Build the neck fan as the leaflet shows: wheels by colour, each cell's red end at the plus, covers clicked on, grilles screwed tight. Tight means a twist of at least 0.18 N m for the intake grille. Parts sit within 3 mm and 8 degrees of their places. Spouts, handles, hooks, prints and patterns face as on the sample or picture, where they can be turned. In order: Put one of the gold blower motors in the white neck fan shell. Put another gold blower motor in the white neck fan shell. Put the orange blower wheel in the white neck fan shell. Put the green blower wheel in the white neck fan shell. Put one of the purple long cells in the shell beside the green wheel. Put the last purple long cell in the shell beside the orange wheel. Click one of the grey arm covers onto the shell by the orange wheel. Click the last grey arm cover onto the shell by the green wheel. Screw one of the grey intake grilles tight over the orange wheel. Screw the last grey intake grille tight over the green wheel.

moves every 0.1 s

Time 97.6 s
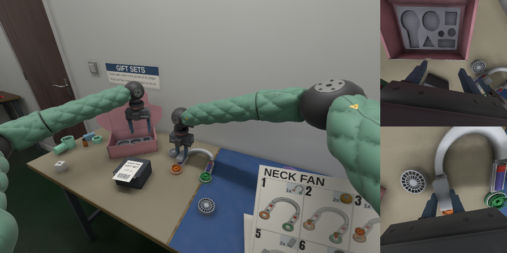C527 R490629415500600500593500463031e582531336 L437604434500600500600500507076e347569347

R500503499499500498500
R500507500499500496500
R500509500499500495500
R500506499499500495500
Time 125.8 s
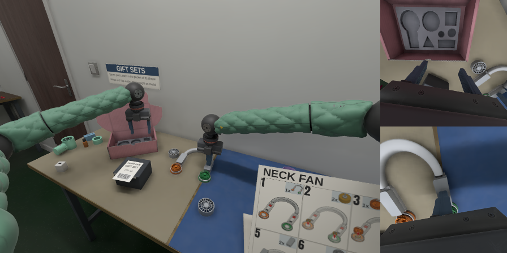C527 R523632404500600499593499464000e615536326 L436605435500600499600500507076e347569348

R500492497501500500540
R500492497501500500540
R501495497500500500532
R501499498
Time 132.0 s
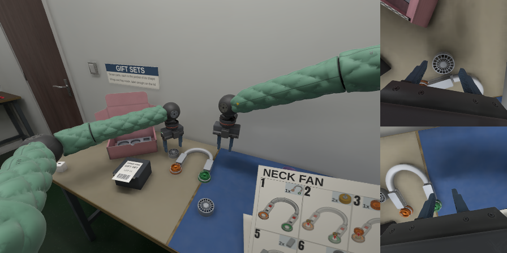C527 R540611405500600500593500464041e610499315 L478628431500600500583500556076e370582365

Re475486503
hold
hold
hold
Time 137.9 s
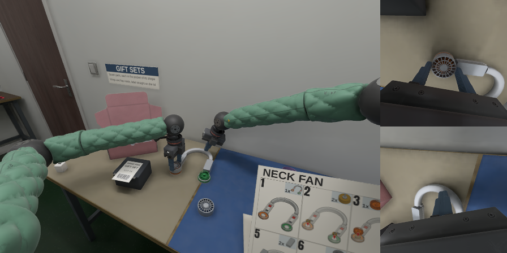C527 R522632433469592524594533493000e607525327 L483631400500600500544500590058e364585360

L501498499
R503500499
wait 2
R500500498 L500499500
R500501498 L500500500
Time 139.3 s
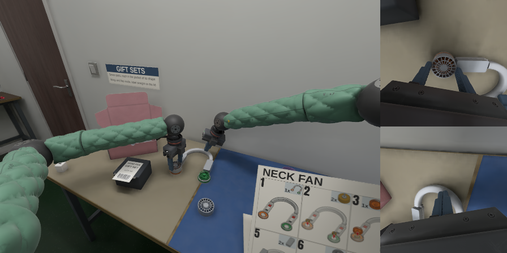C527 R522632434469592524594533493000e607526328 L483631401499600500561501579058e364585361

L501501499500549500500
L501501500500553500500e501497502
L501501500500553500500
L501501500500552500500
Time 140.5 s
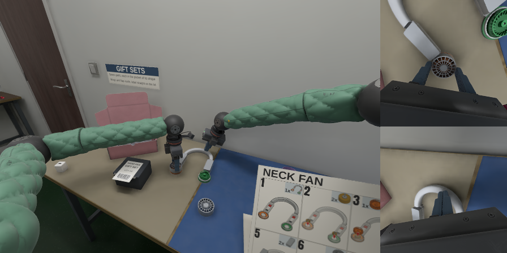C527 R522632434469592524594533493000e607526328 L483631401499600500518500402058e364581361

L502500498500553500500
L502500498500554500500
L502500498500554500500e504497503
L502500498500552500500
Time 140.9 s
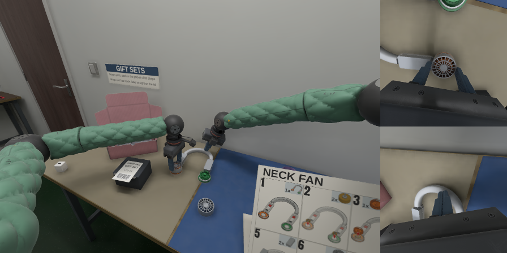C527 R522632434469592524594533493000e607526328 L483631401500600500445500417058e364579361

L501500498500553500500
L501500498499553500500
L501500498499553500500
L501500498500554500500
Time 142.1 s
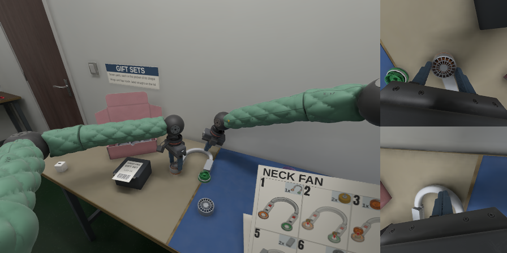C527 R522632434469592524594533492000e607526328 L483631401500600500439500579058e363577361

hold
L500499498500500500510
L500499498500500500509
hold
hold
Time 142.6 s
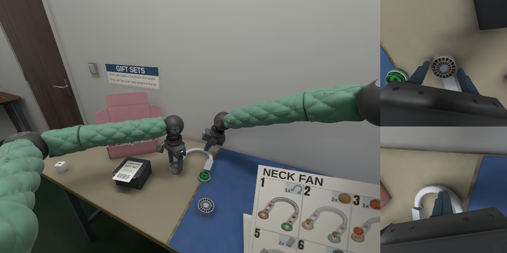C527 R522632434469592524594533493000e607526328 L483631401500600500439500579067e363577361

L501498499500497500500e504498503
L501498499500486500500
L501498499501473501500
L500499499500462501500
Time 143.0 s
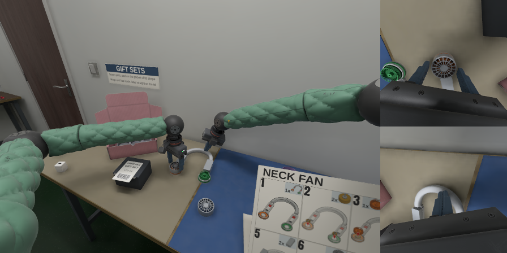C527 R522632434469592524594533493000e607526328 L483631401500600500424500565067e363577361

L501498499500455500500
L501498499500452500500
L501498499501451500500e503502502
L500499499501450500500
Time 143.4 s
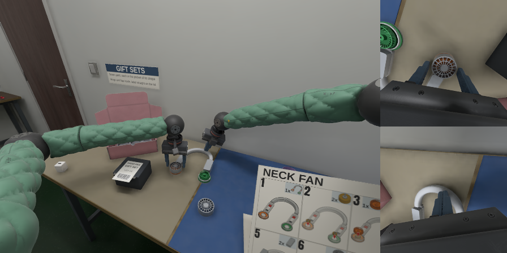C527 R522632434469592524594533493000e607526327 L483631401500600500400500502067e364578361

L500498499500451500500
L500498499500458500500
L501499499500467500500
L501499499500480500500
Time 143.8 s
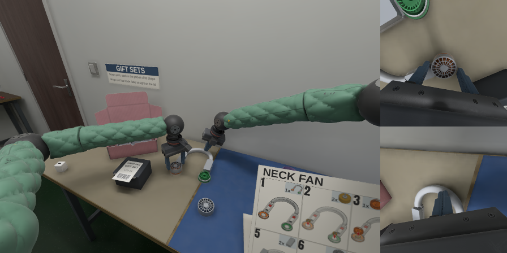C527 R522632434469592524594533493000e607526328 L483631401500600500418500443067e364579361

hold
hold
L500498499500500500495
hold
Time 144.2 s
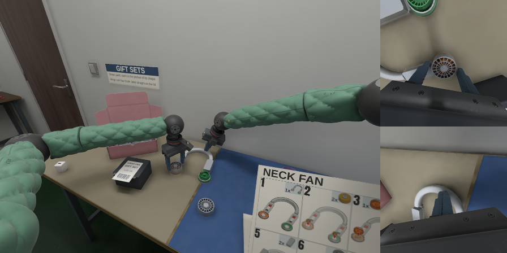C527 R522632434469592524594533493000e607526328 L483631401500600500422500437067e364579361

L500499499500500500495
L501499499500500500495
hold
L501498499501500500495
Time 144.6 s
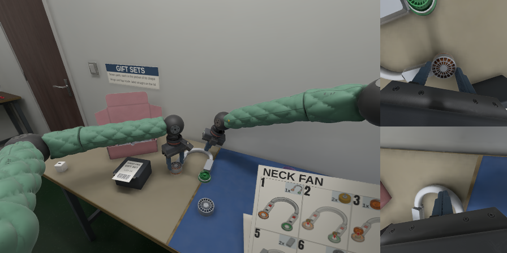C527 R522632434469592524594533493000e607526327 L483631401500600500422500437059e364579361

L501498499501501500495
hold
L501498499500502500495
L501498499500511500500
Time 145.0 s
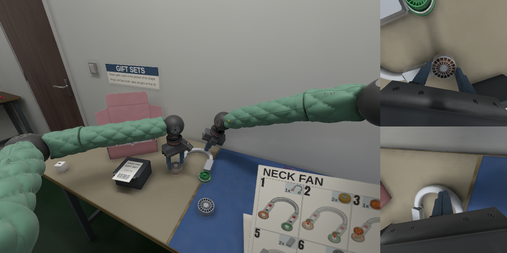C527 R522632434469592524594533493000e607526327 L483631401500600500420500440058e364579361

L501498499500523500504e502498502
L501499499500534500500
L500499499500540500500
L500499499500543500500
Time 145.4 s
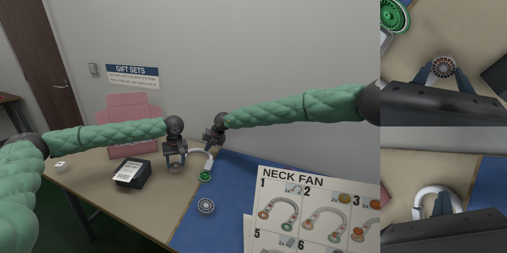C527 R522632434469592524594533493000e607526328 L483631401500600500401500487058e363578361

L500499499500544500500
L501499499500543500500e504498503
L501499499500541500500
L501499499500532500500
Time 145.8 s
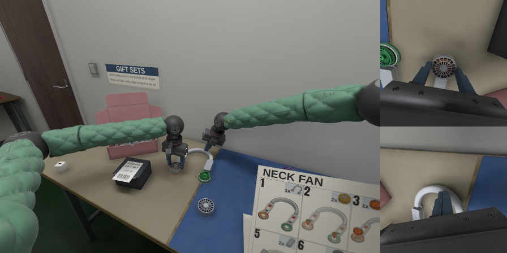C527 R522632434469592524594533493000e607526328 L483632401500600500411500546059e363577361

L501499499500521500500
L501499499500512500504
hold
L501499498
hold
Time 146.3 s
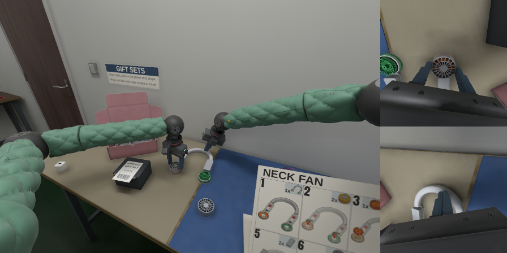C527 R522632434469592524594533493000e607526328 L483632401500600500418500557059e363577361

hold
hold
L501499499500507500500
L501499499500512500500
L501499499500512500500
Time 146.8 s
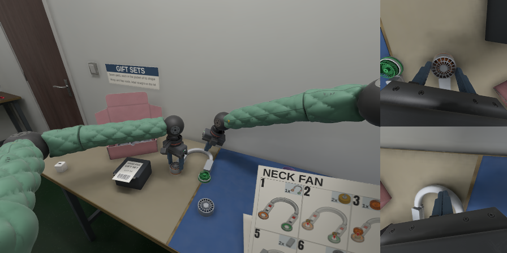C527 R522632434469592524594533493000e607526328 L483632401500600500423500564059e363577361

L501499498500509500500
L501499498500505500500
hold
hold
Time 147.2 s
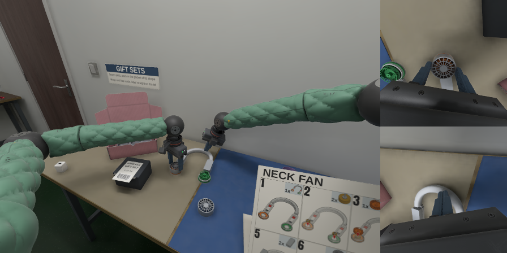C527 R522632434469592524594533493000e607526328 L483632401500600500428500569058e364577361

L501499499500507500500
L501499499500512500504
L501499499500512500500
L501498498500510500504
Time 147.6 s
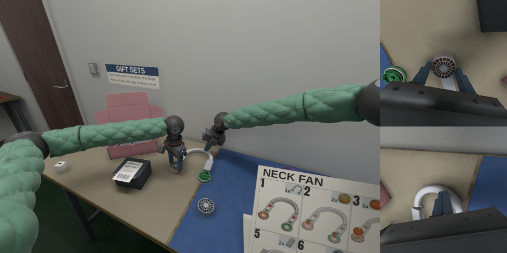C527 R522632434469592524594533493000e607526328 L483632401499600500435500576059e364577361

L501498498500507500500
hold
hold
hold
hold
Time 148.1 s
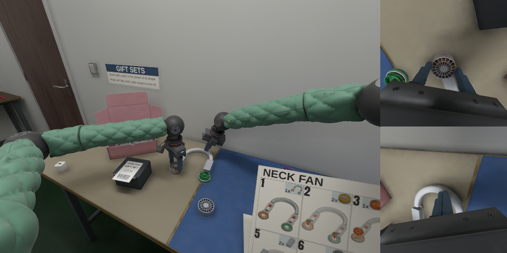C527 R522632434469592524594533493000e607526327 L483632401499600500439500579059e364577361

L501498499500502499510
L501498499500502499509
L500499499500501500500
hold
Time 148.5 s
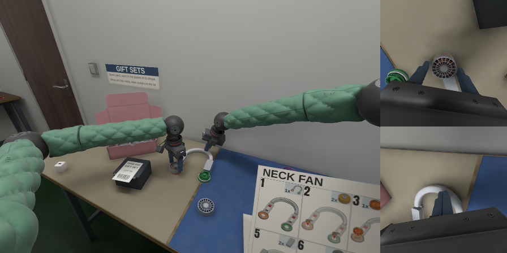C527 R522632434469592524594533493000e607526328 L483632401500600500440500580068e363577361

hold
L501498499
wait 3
L500491499500499500500
R499502498 L500481499500497500500
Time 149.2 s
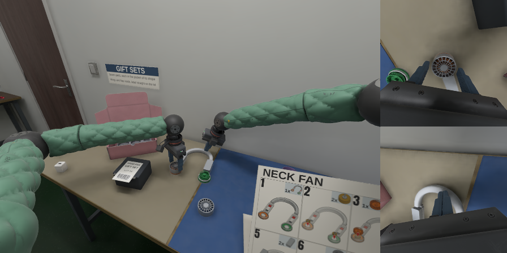C527 R522632434469592524594533493000e607526327 L483630401500600500440500580068e363577361

R499496498 L496470502501492500500e499490501
R500488497 L490464507500487500500e498487500
R500474494499500499500 L478464515500485500500e492487495
R500464488498500497540 L468469522500485500500
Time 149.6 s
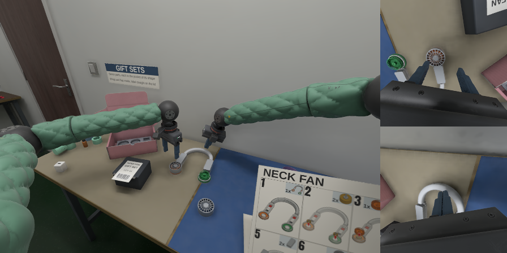C527 R522625432470593523594532492000e607522325 L476616405500600500426500567068e360571359

R497465473497500496540 L466479524500485500500
R497470460497500496540e499469489 L469487523500485500500
R497479451496500496540 L477493517500487501500
R497487448496500495536 L485496511501489501500
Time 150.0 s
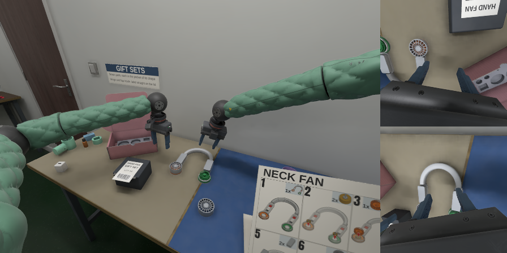C527 R521614415476595519596526491070e608506319 L465611415500600500414500551068e355569355

R497495446496500495500e496477490 L494498505
R496498445496500496500e494477490 L499499501500498500500
R495499444496500496500e493479491
R495500444496500495500e492481492
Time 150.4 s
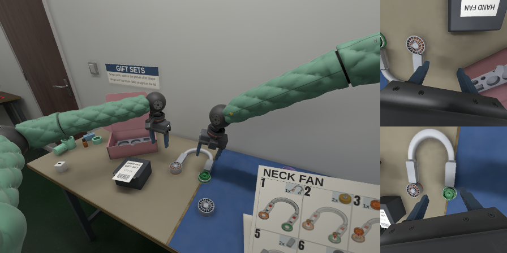C527 R518614392483598514598519489076e607492312 L463611416500600500412500547068e354569354

R495499445496499495500e490482492 L500498498
R495500445496500496500e489483493
R496501445496500496500e488483493
R496503446496500495500
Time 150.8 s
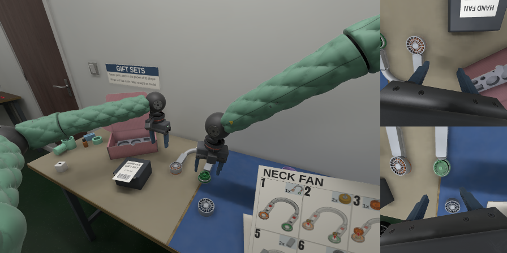C527 R516614370489599509599512489076e602481307 L463611416500600500412500547068e354568354

R496509446496500495500
R496514449496500495500e480493502
R497521461496500496500e478501509
R498524473496500496500e479508515
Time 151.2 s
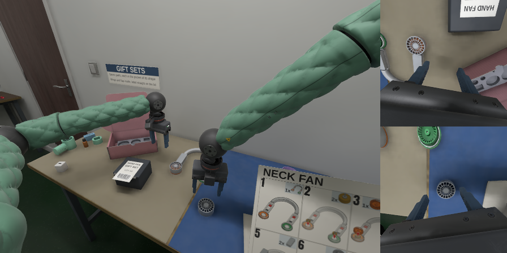C527 R515622352496600503599504488076e593474305 L463611416500600500412500547068e354569355

R500522485497500496500
R501516493497500497500
R501508497
hold
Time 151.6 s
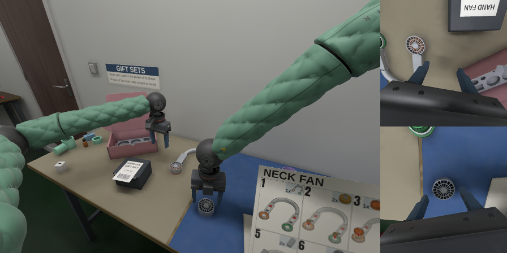C527 R515628349499600500599501488076e589477309 L464611416500600500412500547068e354569354

hold
hold
hold
hold
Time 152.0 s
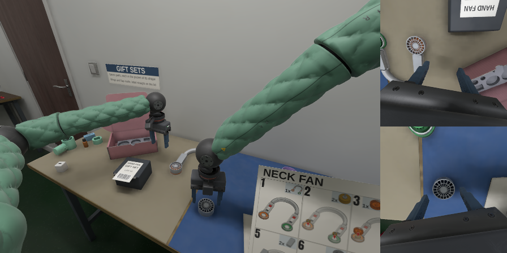C527 R514628349499600500599501488076e589477309 L463611416500600500412500547068e354569355

R500499500
L501499499
hold
R501499499 L501498499
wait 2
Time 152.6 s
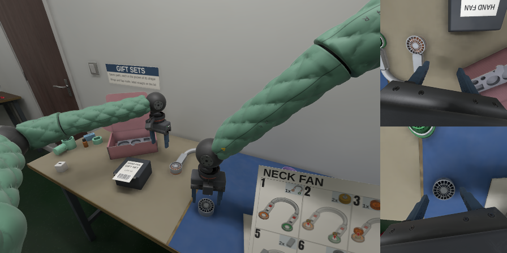C527 R514628349499600500599501488076e589477309 L464611416500600500412500547068e354569355

R501505499500500499495
R501511499
R501513499501500500495
R500510499501500500495
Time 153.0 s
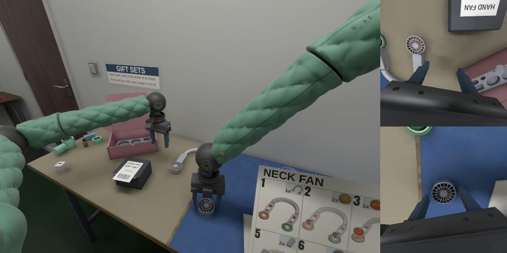C527 R515633349500600500599500488071e587479311 L464612416500600500412500547068e354569355

R501505499
hold
hold
R500499498500500500495
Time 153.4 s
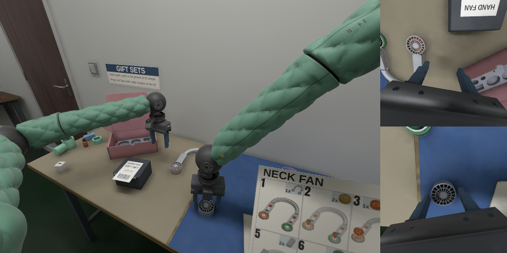C527 R515634349500600500599500488063e586480312 L464611416500600500412500547068e354569355

hold
R500499499500500500495
hold
R501498499500500500495
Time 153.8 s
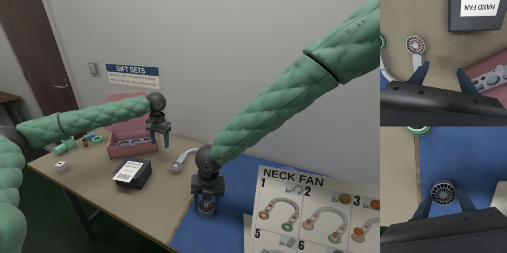C527 R515634349501600500599499488059e586480312 L464612416500600500412500547068e355569355

hold
R500499498500500500495
R500499498500500500504
hold
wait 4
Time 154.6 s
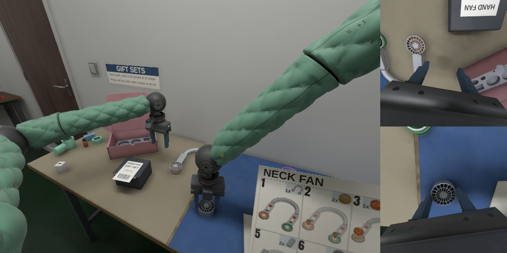C527 R515634349501600500599499488059e586480312 L464611416500600500412500547068e354569355

hold
R501491499e503501500 L508499502500495500495
R501482499e507498496 L517499506500490500500
R501473503500497500500e515498494 L529499510500486500495
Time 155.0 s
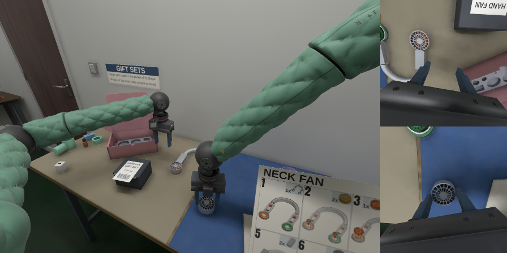C527 R515629349501600500599499489059e587478310 L468612418500600500408500539059e358569357

R501467510500494501500e521501494 L539500514501484500500
R501468526500492501500 L548501518501484500495
R500474539500492500500 L552501520500484500500
R500484548500492500500e510526516 L553502521500484500495
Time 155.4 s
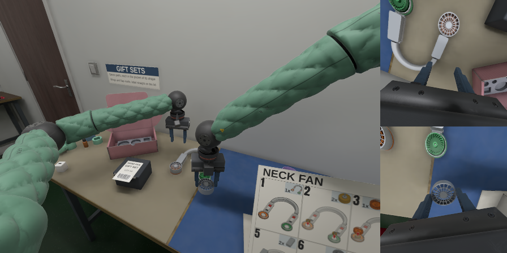C527 R515617362500600500600500500059e595479308 L488613426500600499401500515049e374572369

R500492552501492500500e503529520 L553503521501483500500e553505529
R500498552501491500500e500533524 L552506520501483500495
R500501550501491500500e497535525 L551509519501484500500
R500505544501491500500 L543516515500484500495
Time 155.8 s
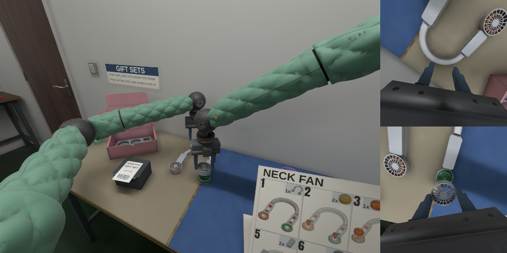C527 R515617384500600499599500513059e596490315 L510617435499600500400499491039e395574379

R500509534501492500500 L531521511501484500500
R500510521501493500500 L517520506501486500495
R500510508501494500500 L506515501501489500500
R500505501 L501507498501493499495
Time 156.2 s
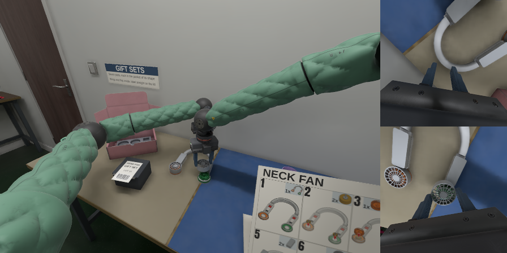C527 R515622392500600500597500523059e595498320 L516625437499600500404499472029e403578381

hold
L501498499500500500495
hold
L501499499500500500495
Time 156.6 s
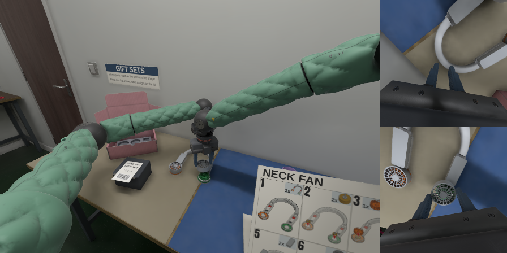C527 R515622392500600500597500523059e595499320 L516626437500600500404500471019e403579382

R500499499
L500498499500500500495
hold
L500498499500500500495
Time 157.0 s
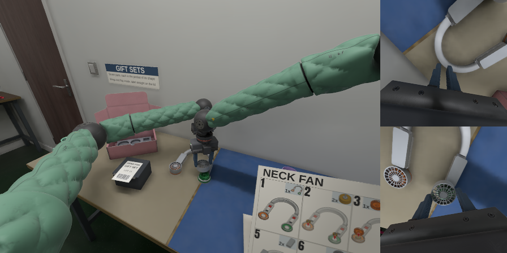C527 R515622392500600500597500523059e595499320 L516626437500600500404500471008e403579381

hold
L501498498500500500497
L501498498
L500498499500500500497
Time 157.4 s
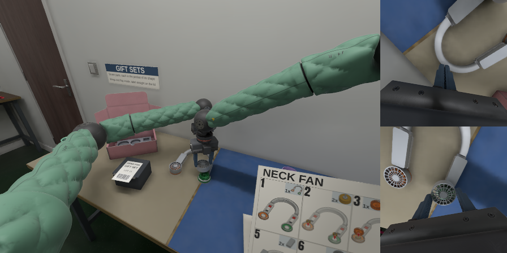C527 R515622392500600500597500523059e595499320 L516626437500600500404500471000e403579381

R501499496 L500499499
R502499492 L501502498
R503500488e500503501 L501505498
R504504485 L501507498
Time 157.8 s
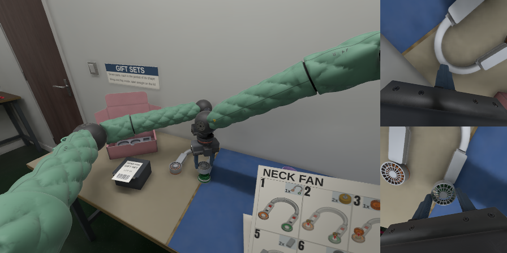C527 R515623389500600500597500523059e596497319 L516627437500600500404500471000e403579381

R503509488 L500508499
R502513494 L500509499
R501514498 L500508499
R500510499 L501505499
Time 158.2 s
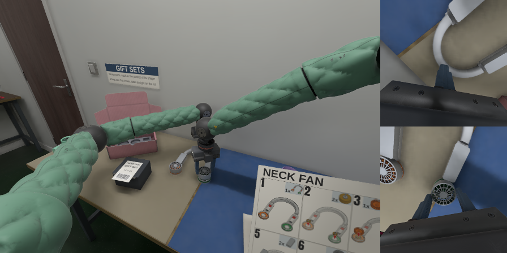C527 R516628387500600500597500523059e596499320 L516632437500600499404500471000e403581381

R500506498 L501502499
R500503498 L500501498
R501501498 L500501498
R501501499 L500501499
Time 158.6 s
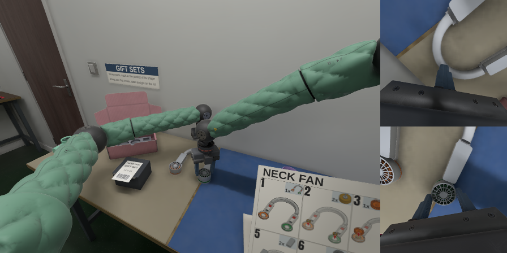C527 R516630387500600500597500523059e596500321 L516633437500600500404500471000e403582381

R501502499 L501502499
R500502499 L501503499
L501504499
hold
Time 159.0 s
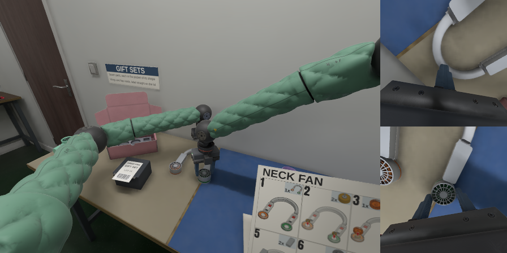C527 R516631387500600500597500523058e596501322 L516633437500600500404500471000e403582382

hold
R501502499500513500500e490502504
R501502499500528500500
R500502499500541500500e479492502
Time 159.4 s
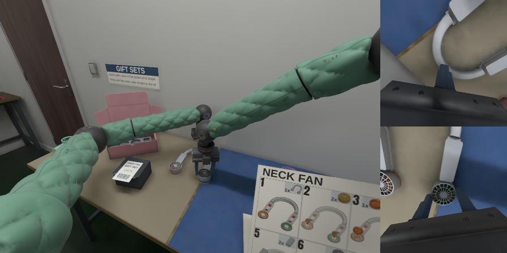C527 R516631388500600500600500495058e593498322 L517633438500600500404500471000e404582382

R500502499500548500500
R500502499500551500500e471487501
R501502499500553500500
R501501499500552500500e466487499 L500504499
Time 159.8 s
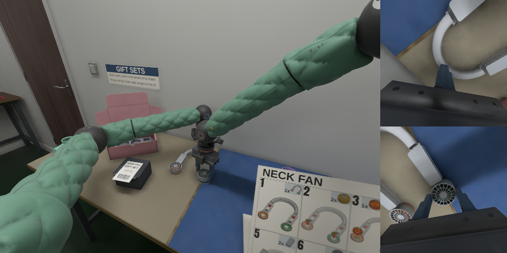C527 R516631388500600500570500429058e582490320 L517633438500600500404500471000e404582382

R501501498500553499500
R501501498500552499500
R501501498500552500500e463492499
R501501498500551500500
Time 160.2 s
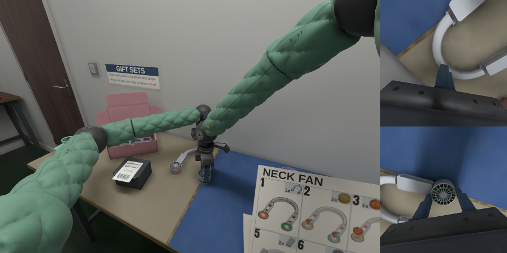C527 R516631388499600500501500400058e567483317 L517633438500600500404500471000e404582382

R501501498500551499500e478500502
R501501498500550499500e493507505
R501501498500549500500e497508505
R501500498500550500500e497508505
